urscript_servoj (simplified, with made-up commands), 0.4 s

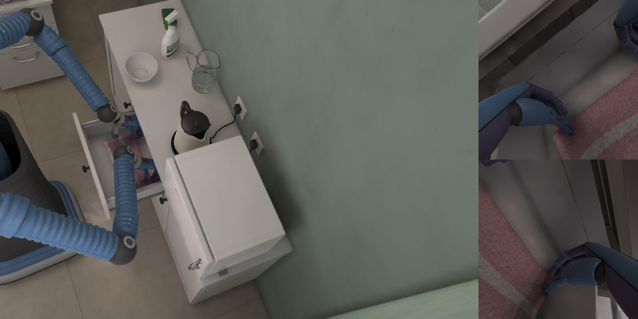R joints 51 33 -94 98 13 -85 78, 619 -157 620, -6 -37 -93, 100 -8 -3, 23, tips 15 22 144, 23 60 143, 6 61 142, -10 60 137. L joints 57 36 -101 97 13 -49 95, 640 71 616, 1 -18 -98, -100 8 -2, 23, tips 15 -23 144, 23 -60 142, 6 -61 142, -10 -60 138. Torso joints 453. Camera 307 -900 2775, 32 28 -91, 88 -44 17
right: servoj([0.8921, 0.5778, -1.6360, 1.7043, 0.2300, -1.4749, 1.3557])
right: rq_move(204)
right: set_thumb([0.015, 0.022, 0.144])
right: set_index([0.023, 0.060, 0.143])
right: set_middle([0.006, 0.061, 0.142])
right: set_ring([-0.010, 0.060, 0.137])
left: servoj([0.9877, 0.6316, -1.7648, 1.7003, 0.2199, -0.8512, 1.6608])
left: rq_move(206)
left: set_thumb([0.015, -0.023, 0.144])
left: set_index([0.023, -0.060, 0.142])
left: set_middle([0.006, -0.061, 0.142])
left: set_ring([-0.010, -0.060, 0.138])
set_torso([0.453])

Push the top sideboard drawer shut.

right: servoj([0.9067, 0.6338, -1.6251, 1.8390, 0.2290, -1.5196, 1.3891])
right: rq_move(206)
right: set_thumb([0.015, 0.023, 0.144])
right: set_index([0.023, 0.061, 0.142])
right: set_middle([0.006, 0.060, 0.142])
left: servoj([1.0139, 0.6750, -1.7609, 1.8235, 0.2283, -0.9403, 1.6555])
left: set_thumb([0.015, -0.022, 0.144])
